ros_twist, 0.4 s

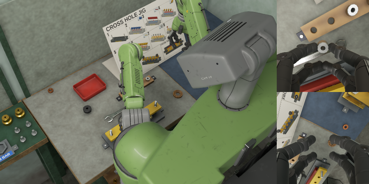R 530 -378 224, 0 0 -100, -88 -47 0, 24, tips 18 -20 146, 18 20 147, -18 20 146, -18 -20 147. L 547 -116 68, 1 -1 -100, -48 -88 0, 16, tips 19 16 146, 18 -17 146, -18 -6 142, -18 6 142. Base. Camera -155 405 1210, 48 -38 -79, -62 -79 1

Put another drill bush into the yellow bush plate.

right_twist: {linear: {x: 0.000, y: 0.001, z: 0.001}, angular: {x: 0.00, y: 0.00, z: 0.00}}
right_gripper: {position: 0.024}
right_thumb: {thumb_x: 0.000, thumb_y: 0.000, thumb_z: 0.000}
right_index: {index_x: 0.000, index_y: 0.000, index_z: 0.000}
right_middle: {middle_x: 0.000, middle_y: 0.000, middle_z: 0.000}
right_ring: {ring_x: 0.000, ring_y: 0.000, ring_z: 0.000}
left_twist: {linear: {x: -0.180, y: 0.181, z: 0.072}, angular: {x: 0.01, y: 0.01, z: 1.09}}
left_gripper: {position: 0.002}
left_thumb: {thumb_x: 0.000, thumb_y: 0.000, thumb_z: 0.000}
left_index: {index_x: 0.000, index_y: 0.000, index_z: 0.000}
left_middle: {middle_x: 0.000, middle_y: 0.000, middle_z: 0.000}
left_ring: {ring_x: 0.000, ring_y: 0.000, ring_z: 0.000}
cmd_vel: {linear: {x: 0.000, y: 0.000}, angular: {z: 0.000}}
